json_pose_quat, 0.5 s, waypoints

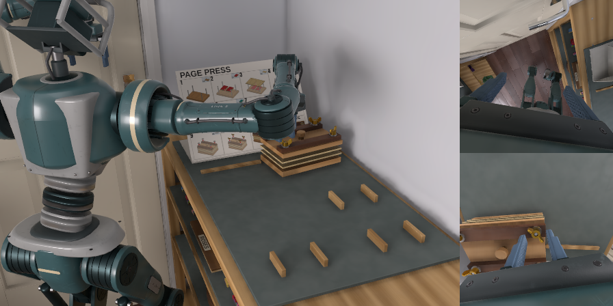R 317 -507 135, 0 0 -100, -76 65 0, 38. L 389 150 310, 0 0 -100, 0 -100 0, 110. Base. Camera -982 -744 708, 86 27 -43, 28 -96 -4
{"right": {"position": [0.317, -0.507, 0.135], "rotation": [0.000, -0.421, 0.907, 0.002], "gripper": 0.038}, "left": {"position": [0.389, 0.150, 0.310], "rotation": [0.000, 1.000, 0.000, 0.000], "gripper": 0.110}, "base": [0.000, 0.000, 0.000]}

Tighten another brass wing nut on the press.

{"right": {"position": [0.333, -0.491, 0.150], "rotation": [0.000, -0.727, 0.687, 0.002], "gripper": 0.042}, "left": {"position": [0.388, 0.150, 0.310], "rotation": [0.000, 1.000, 0.000, 0.001]}}
